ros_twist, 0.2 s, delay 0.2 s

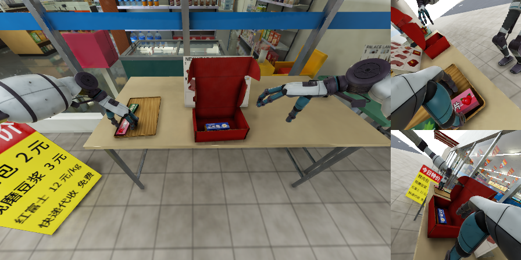R 669 -346 980, 12 28 -95, 40 87 31, 119, tips 21 -14 152, 30 129 154, 5 130 155. L 729 390 827, -1 9 -100, 3 99 9, 61, tips 21 -17 153, 30 -98 154, 6 -99 154. Base. Head 0 48. Camera 227 0 1345, 67 0 -74, 0 -100 0

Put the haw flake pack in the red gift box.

right_twist: {linear: {x: 0.000, y: 0.000, z: 0.000}, angular: {x: 0.00, y: 0.00, z: 0.00}}
right_gripper: {position: 0.119}
right_thumb: {thumb_x: 0.000, thumb_y: 0.000, thumb_z: 0.000}
right_index: {index_x: 0.000, index_y: 0.000, index_z: 0.000}
right_middle: {middle_x: 0.000, middle_y: 0.000, middle_z: 0.000}
left_twist: {linear: {x: 0.000, y: -0.009, z: -0.001}, angular: {x: 0.00, y: 0.00, z: 0.00}}
left_gripper: {position: 0.049}
left_thumb: {thumb_x: 0.000, thumb_y: -0.011, thumb_z: -0.004}
left_index: {index_x: 0.000, index_y: 0.010, index_z: -0.001}
left_middle: {middle_x: 0.000, middle_y: 0.011, middle_z: -0.001}
cmd_vel: {linear: {x: 0.000, y: 0.000}, angular: {z: 0.00}}
head: {pan: 0.00, tilt: 0.00}
